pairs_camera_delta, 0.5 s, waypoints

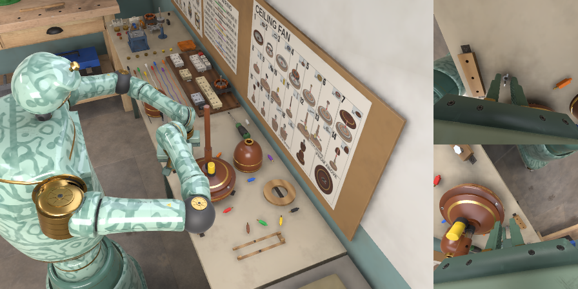R -136 72 1297, 0 47 88, -100 2 -1, 18. L -120 47 1508, 1 72 69, 100 -3 2, 21. Base. Camera 1103, -1 -72 -70

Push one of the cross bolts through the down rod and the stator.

R: position x=+0 y=+0 z=+0 rotation rx=+0.3 ry=+0.1 rz=+0.1 | L: position x=+0 y=+0 z=+0 grip=-21 | base forward=+0 left=+0 turn_left=+0.0
